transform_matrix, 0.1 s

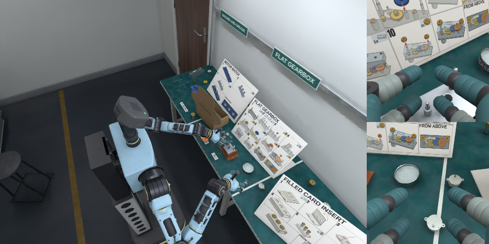R 498 -290 154, 79 14 -60, 17 -98 0, 39, tips 19 -28 131, 19 28 131, -19 28 131, -19 -28 131. L 613 -17 94, 78 -43 -45, -50 -87 -2, 12, tips 19 14 131, 19 -14 131, -19 -14 131, -19 14 131. Base. Camera 52 -655 1259, 24 60 -76, 91 -42 -4
right matrix: 0.593 0.175 0.786 0.498 0.103 -0.985 0.141 -0.290 0.799 -0.003 -0.602 0.154; gripper: 0.039; thumb: 0.019 -0.028 0.131; index: 0.019 0.028 0.131; middle: -0.019 0.028 0.131; ring: -0.019 -0.028 0.131
left matrix: 0.381 -0.496 0.781 0.613 -0.241 -0.868 -0.434 -0.017 0.893 -0.023 -0.450 0.094; gripper: 0.012; thumb: 0.019 0.014 0.131; index: 0.019 -0.014 0.131; middle: -0.019 -0.014 0.131; ring: -0.019 0.014 0.131
base: 0.000 0.000 0.000

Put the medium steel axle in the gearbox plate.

right matrix: 0.593 0.175 0.786 0.498 0.103 -0.985 0.141 -0.290 0.799 -0.002 -0.602 0.154; gripper: 0.040
left matrix: 0.381 -0.496 0.781 0.612 -0.240 -0.868 -0.434 -0.016 0.893 -0.022 -0.450 0.102; thumb: 0.019 0.013 0.131
